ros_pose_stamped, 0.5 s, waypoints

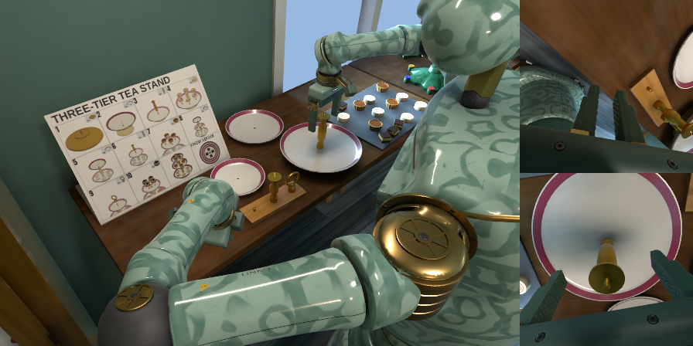R 428 -301 144, -1 0 -100, 18 98 0, 100. L 442 142 86, 14 -39 -91, 31 -85 42, 18. Base. Camera 87 555 752, 41 -62 -67, -84 -55 0
right_pose: {position: {x: 0.4278, y: -0.3009, z: 0.1444}, orientation: {x: -0.093, y: -0.996, z: 0.002, w: 0.006}}
right_gripper: {position: 0.0998}
left_pose: {position: {x: 0.4422, y: 0.1422, z: 0.0857}, orientation: {x: 0.962, y: 0.171, z: 0.034, w: 0.210}}
left_gripper: {position: 0.0183}
base: {forward: 0.0000, left: 0.0000, turn_left: 0.000}

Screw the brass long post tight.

right_pose: {position: {x: 0.4277, y: -0.3008, z: 0.1442}, orientation: {x: 0.282, y: -0.959, z: 0.002, w: 0.002}}
right_gripper: {position: 0.0662}
left_pose: {position: {x: 0.4424, y: 0.1423, z: 0.0855}, orientation: {x: 0.962, y: 0.171, z: 0.034, w: 0.210}}
